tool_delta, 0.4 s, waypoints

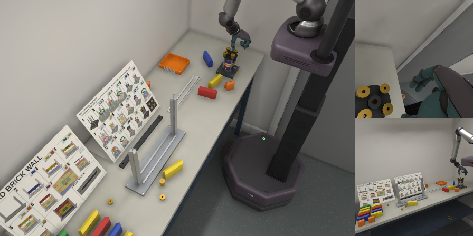R 344 1048 1413, 0 100 0, 94 0 35, 50, tips 15 15 124, 24 79 125, 7 79 125, -10 40 66, -21 39 59. Base. Camera 1258, 0 76 65, 100 0 0

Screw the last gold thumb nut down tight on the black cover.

R468527484500500473501t500500500i500500500m500500500r500500500l501500500 B500500500
